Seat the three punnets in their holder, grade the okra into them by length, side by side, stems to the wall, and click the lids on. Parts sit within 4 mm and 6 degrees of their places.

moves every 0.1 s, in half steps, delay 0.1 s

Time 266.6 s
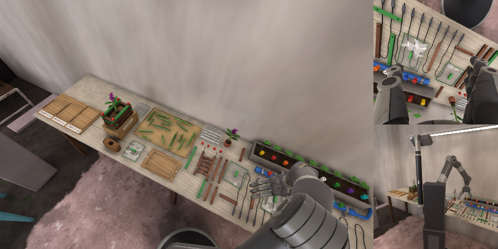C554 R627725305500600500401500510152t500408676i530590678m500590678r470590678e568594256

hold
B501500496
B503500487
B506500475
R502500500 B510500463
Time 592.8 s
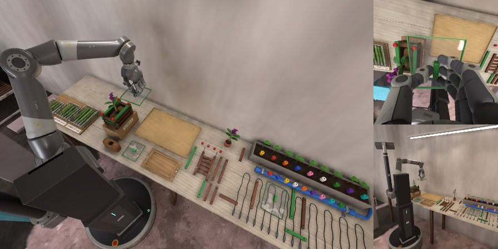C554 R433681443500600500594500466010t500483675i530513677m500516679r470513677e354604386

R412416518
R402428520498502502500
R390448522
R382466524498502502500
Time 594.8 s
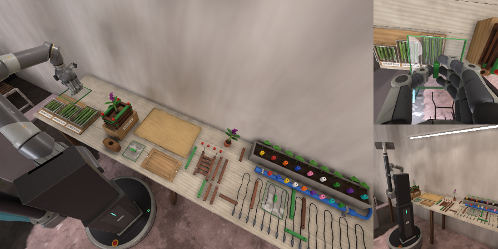C554 R318714465498600496591500459010t500483675i530513677m500516679r470513677e306623372

R412584518502502502500
R412584518
R412584518
R414586518500502502500
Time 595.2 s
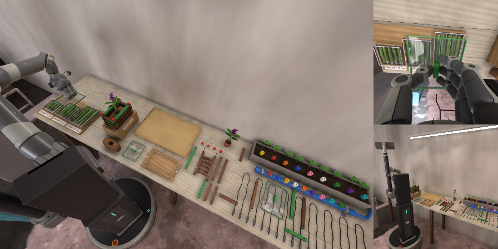C554 R298733469498600497591501458010t500483675i530513677m500516679r470513677e299636376

R418588518
R426588516502502502500
R444582512
R466572508
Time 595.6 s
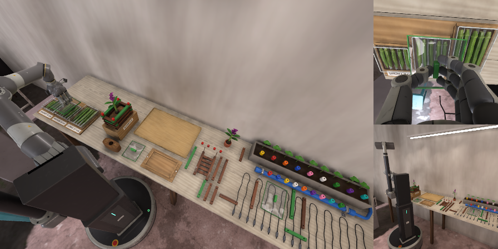C554 R282753471498600496590501457010t500483675i530513677m500516679r470513677e296652381

R486552506
R498532502e494524502
R500514500
hold
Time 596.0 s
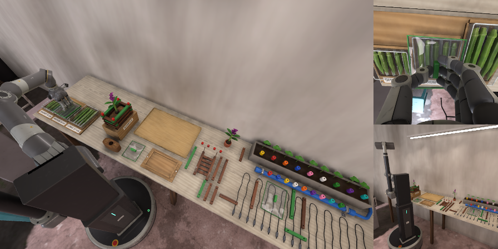C554 R280761472497600497590501457010t500483675i530513677m500516679r470513677e295658383

hold
hold
R504502498
R504506498498498498500
R504510500
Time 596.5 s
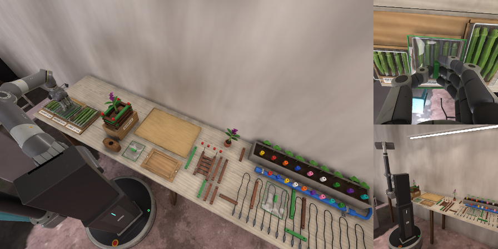C554 R280762472497600497590502457010t500483675i530513677m500516679r470513677e295658382

R502512500500500500500
R496508498
R490502496
R492502498500500498500
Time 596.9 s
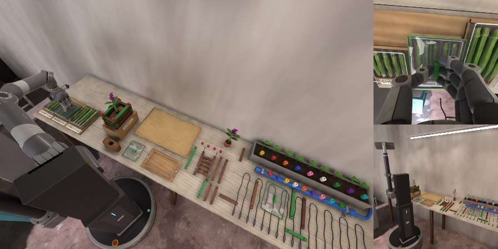C554 R280764472497600496590501457010t500483675i530513677m500516679r470513677e295659383

R496504500502500496500
R498508500502500494500
R498512498502500492500
R500508500502500494500
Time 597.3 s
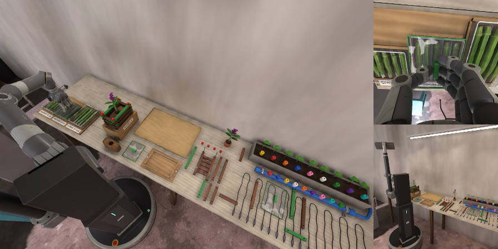C554 R279765471501600498590498457010t500483675i530513677m500516679r470513677e294662382

R500502500
Rt500505499i500500499m500492497r500498499
hold
R500502500
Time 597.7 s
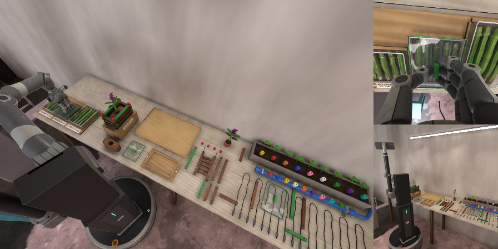C554 R279766471503600498590497457010t500483675i530513677m500516678r470513677e293662382

R500508500
R500516500
R502524500
R502530498
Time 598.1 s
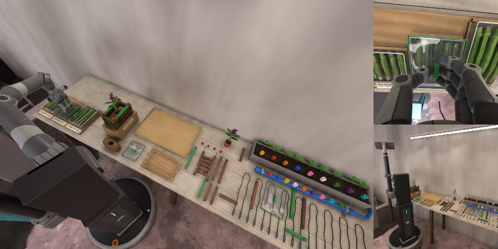C554 R279766471502600499590497457009t500484675i530513677m500516678r470513677e293662382

R502530498t500507497i500499500m500494498r500499500
Rt500508497m500493498
R502520498t500509497i500498500
R504508498t500510497i500498499m500491498r500498499
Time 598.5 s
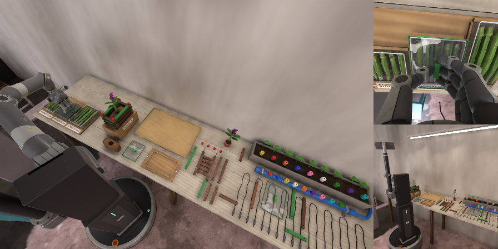C554 R278766472502600499590498457009t500485674i530513677m500517678r470513677e293663382

R504496498r500497499
R502488498
R500486500500500498500t500509497i500499500
Rt500507497m500491497r500498499
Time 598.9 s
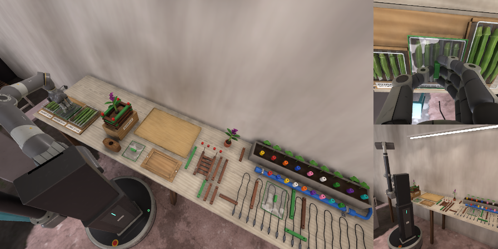C554 R279765471503600498590497457009t500485675i530512676m500518679r470514677e293662381

Ri500500501m500492497
Rt500505498i500501500m500493498r500499499
Rr500499500
R500502500t500504498i500501500
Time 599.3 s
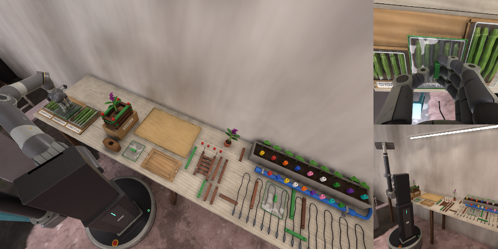C554 R279764471503600498590496457009t500485675i530512677m500518679r470514677e293661381

R500508500t500503499m500494498r500499500
Rt500502499m500497499
Rt500499500m500501500r500501500
Rt500498500i500502500m500502500r500502500
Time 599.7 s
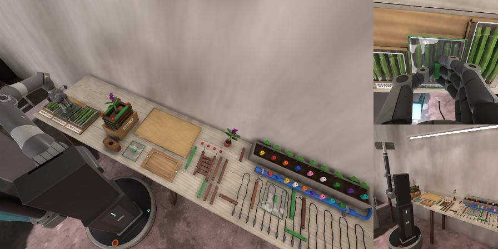C554 R279766471503600498590496457011t500484675i530513677m500518679r470514677e293662381

Rt500497500i500504500m500503500r500504500
Rt500496500i500505500m500504500r500504500
Rt500494500i500506501r500505500
Ri500505501m500501499
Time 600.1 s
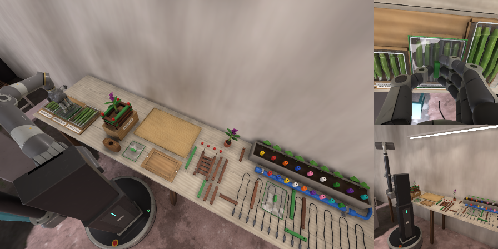C554 R279765471503600498590496457017t500482675i530516677m500521679r470518678e293662381

Rt500496500
Ri500502500
Ri500502500
R500490500r500501500
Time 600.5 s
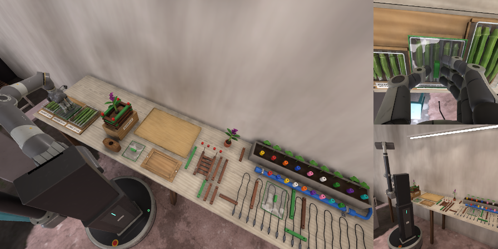C554 R279765471503600498590496457023t500476676i530521678m500522678r470521678e293662381

R500476500
R502458500
R502446500
R500450500
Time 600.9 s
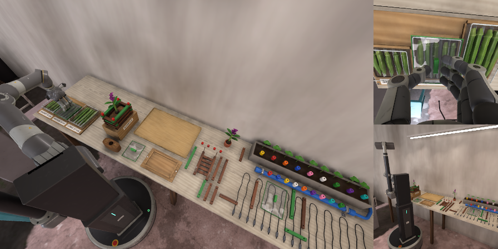C554 R279759471503600499590497457023t500476676i530522678m500522678r470522678e294659381

R500464498
R500480500
R500494500
hold
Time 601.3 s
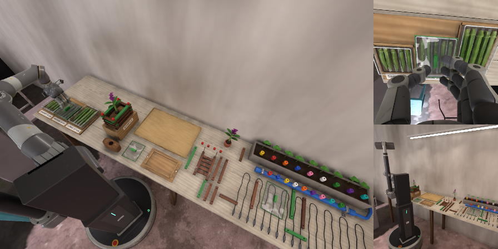C554 R279752471503600499590496457023t500476676i530522678m500522678r470522678e294654380

hold
hold
B498500500
B493500501
B487500501
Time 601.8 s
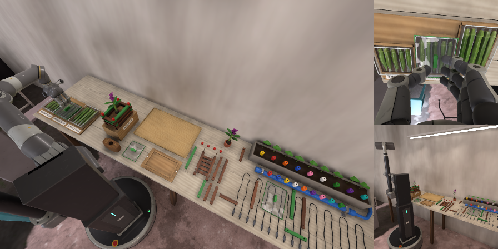C554 R279752471503600498590496457023t500476676i530522678m500522678r470522678e295654379

B481500502
B475500502
B470500502
B465500503
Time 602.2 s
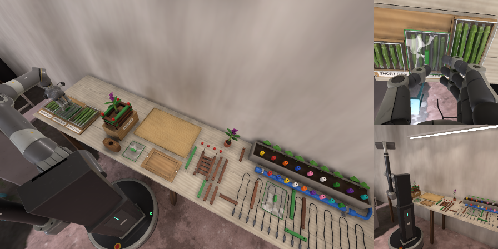C554 R286752463503600498591496458023t500476676i530522678m500522678r470522678e302654371

B460500504
B455500504
B450500504
B446500505
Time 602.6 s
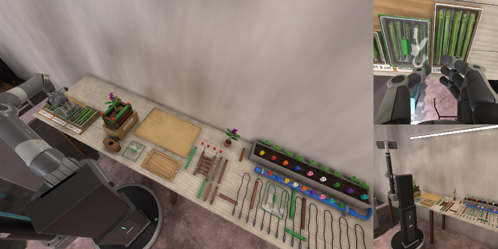C554 R297752450503600498591496459023t500476676i530522678m500522678r470522678e312654360

B442500505
B439500505
B437500506
B434499506
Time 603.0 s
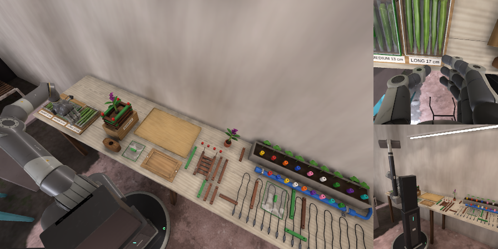C554 R316752428503600498592496460023t500476676i530522678m500522678r470522678e334654336

B431499506
B430500505
B429500504
B428500506
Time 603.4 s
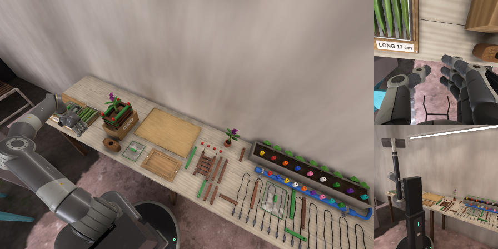C554 R334752408503600499592496462023t500476676i530522678m500522678r470522678e350654320

B428499507
B428499507
B428500505
B430500504
